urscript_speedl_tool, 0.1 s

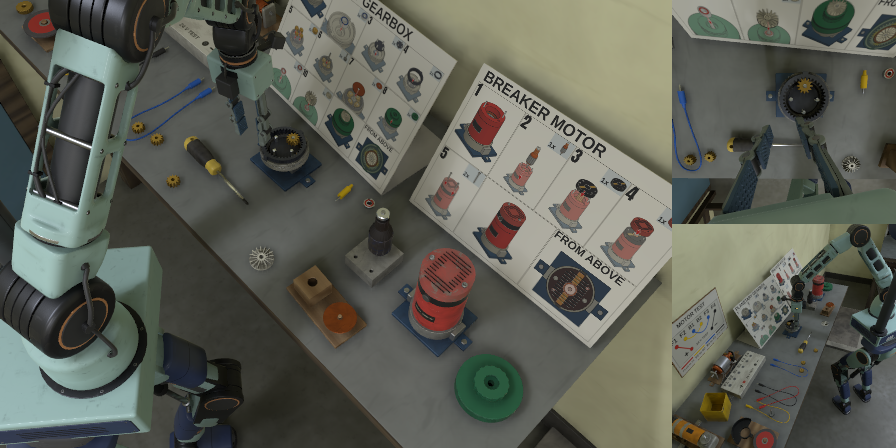R -162 897 808, 1 100 1, 85 0 -52, 42. Base. Camera 1005, 0 84 55, 100 0 0

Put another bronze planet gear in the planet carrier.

speedl(in_tool([-0.175, -0.171, 0.026, 0.00, 0.00, 0.00]), a=5)
rq_move(178)
set_base([0.000, 0.000, 0.00])
